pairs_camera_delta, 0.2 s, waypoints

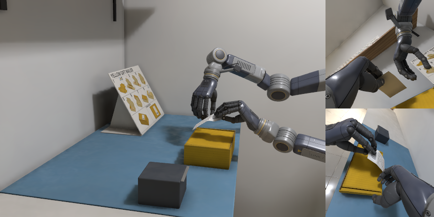R 178 25 1340, 8 97 25, -58 24 -78, 40, tips 15 19 124, 21 74 125, 4 74 126, -12 75 122, -27 77 109. L 198 20 1224, -95 14 30, 19 97 15, 0, tips 15 -40 124, 21 -50 126, 4 -50 126, -12 -46 120, -27 -48 110. Base. Camera 1253, 1 -98 -21

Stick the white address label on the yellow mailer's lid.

R: position x=+0 y=+0 z=+0 rotation rx=+0.1 ry=+0.0 rz=+0.0 grip=+1 thumb thumb_x=+0 thumb_y=+0 thumb_z=+0 index index_x=+0 index_y=+0 index_z=+0 middle middle_x=-1 middle_y=+0 middle_z=+0 ring ring_x=+0 ring_y=+0 ring_z=+0 little little_x=+0 little_y=+0 little_z=+0 | L: position x=+0 y=+0 z=+1 rotation rx=+0.0 ry=+0.1 rz=-0.1 thumb thumb_x=+2 thumb_y=-19 thumb_z=-8 index index_x=-1 index_y=+12 index_z=-5 middle middle_x=+0 middle_y=+6 middle_z=-3 ring ring_x=+0 ring_y=+0 ring_z=+0 little little_x=+0 little_y=+0 little_z=+0 | base forward=+0 left=+0 turn_left=+0.0
